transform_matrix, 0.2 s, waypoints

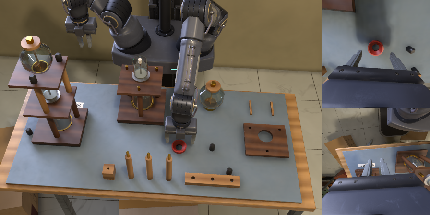R 241 -301 238, 0 0 -100, -1 100 0, 22. L 564 98 77, 0 0 -100, 0 100 0, 83. Base. Camera 1317 86 1280, -60 -5 -80, -7 100 0
right matrix: -1.000 -0.006 -0.001 0.241 -0.006 1.000 0.003 -0.301 0.001 0.003 -1.000 0.238; gripper: 0.022
left matrix: -1.000 -0.002 0.002 0.564 -0.002 1.000 0.000 0.098 -0.002 0.000 -1.000 0.077; gripper: 0.083
base: 0.000 0.000 0.000

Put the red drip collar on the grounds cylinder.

left matrix: -1.000 -0.002 0.003 0.563 -0.002 1.000 0.000 0.096 -0.003 0.000 -1.000 0.064
